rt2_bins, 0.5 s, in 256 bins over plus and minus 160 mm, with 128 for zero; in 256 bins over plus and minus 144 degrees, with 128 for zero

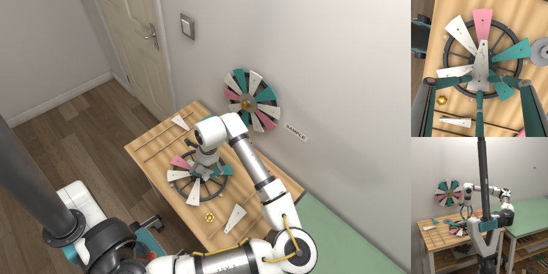R 477 -67 85, 0 3 -100, 96 -27 -1, 37, tips 0 -25 197, 20 16 198, -20 12 198. Camera 223 -313 867, 40 39 -83, 71 -71 1

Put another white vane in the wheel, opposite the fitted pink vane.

0 148 82 99 127 128 129 223 128 128 128 128 128 128 128 128 128
